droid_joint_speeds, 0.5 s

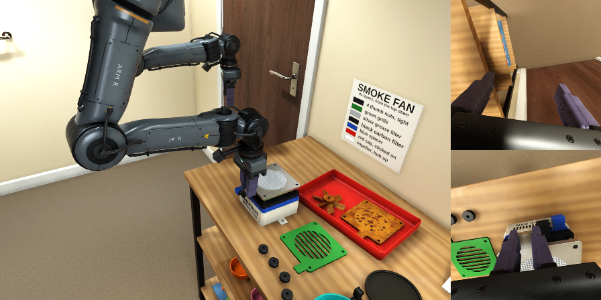R joints -29 12 -22 116 11 -85 -6, 235 -166 911, 0 0 -100, -34 94 0, 21. L joints -31 -8 14 129 5 -97 -21, 240 314 991, 0 0 -100, 0 100 0, 94. Torso joints 727. Base. Camera 89 -836 1482, 10 84 -54, 99 -12 0

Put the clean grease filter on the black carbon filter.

[0.01, -0.03, 0.02, -0.09, -0.01, 0.07, -0.02, 1.00, 0.00, 0.00, 0.00, 0.00, 0.00, 0.00, 0.00, 0.00, 0.000, 0.000, 0.000, 0.000]
